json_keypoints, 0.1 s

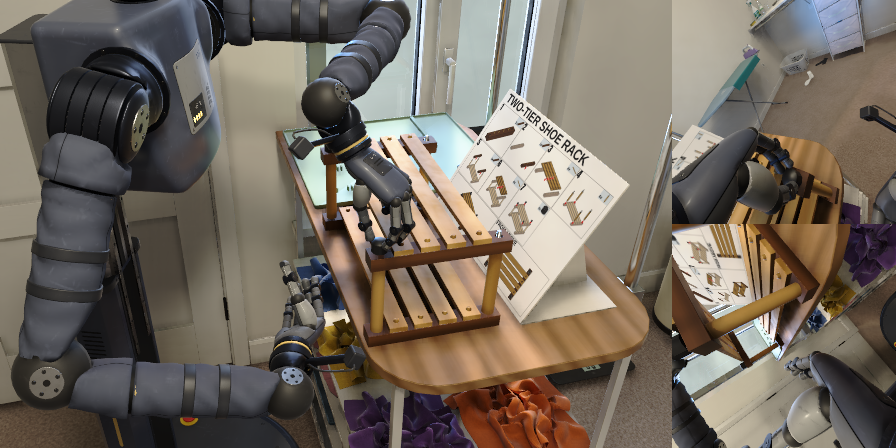R 290 -98 129, -30 77 56, 24 63 -74, 96, tips 15 -12 123, 21 106 124, 4 106 125, -13 107 122, -28 104 102. L 419 -95 215, -1 0 -100, -92 39 0, 17, tips 16 -31 124, 24 -63 125, 6 -63 125, -10 -40 66, -22 -39 60. Base. Camera 461 -967 806, -10 83 -55, 99 12 -1
{"right": {"points": [325.6, -191.0, 61.2, 275.7, -135.0, 171.3, 303.9, -61.8, 85.8], "thumb": [15.0, -12.1, 123.0], "index": [21.1, 105.7, 124.2], "middle": [4.0, 106.4, 125.3], "ring": [-12.5, 106.7, 121.6], "little": [-28.2, 104.4, 102.2]}, "left": {"points": [419.7, -94.5, 334.8, 401.9, -87.6, 214.9, 436.0, -102.2, 214.7], "thumb": [16.0, -31.1, 124.1], "index": [23.7, -63.1, 125.4], "middle": [5.9, -63.0, 125.5], "ring": [-9.7, -40.2, 66.4], "little": [-21.6, -39.1, 59.8]}, "base": [0.0, 0.0, 0.000]}

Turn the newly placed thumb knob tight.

{"right": {"points": [326.2, -191.6, 60.9, 276.4, -135.7, 171.2, 304.5, -62.5, 85.7], "thumb": [14.9, -12.0, 123.1], "index": [21.1, 105.6, 124.3], "middle": [3.9, 106.3, 125.3], "ring": [-12.6, 106.7, 121.6], "little": [-28.2, 104.3, 102.2]}, "left": {"points": [419.9, -92.7, 330.7, 407.0, -78.6, 210.7, 430.9, -106.8, 210.6], "thumb": [14.7, -31.3, 124.6], "middle": [6.5, -63.1, 125.1], "ring": [-9.7, -40.1, 66.9], "little": [-21.3, -38.4, 59.3]}, "base": [0.3, 0.0, 0.000]}
